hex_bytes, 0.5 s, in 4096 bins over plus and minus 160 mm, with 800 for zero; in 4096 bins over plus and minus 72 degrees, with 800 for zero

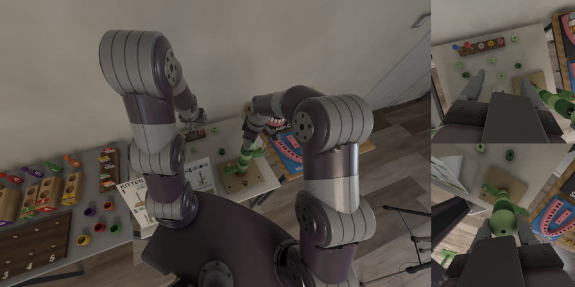R 151 594 392, -1 100 0, 54 0 84, 54. L -91 564 489, 3 90 43, 100 0 -7, 78. Base. Head 25 57. Camera 946, 0 84 55, 100 0 0

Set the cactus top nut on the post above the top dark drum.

8018018368008008008748008008008008008002C8800800800800800
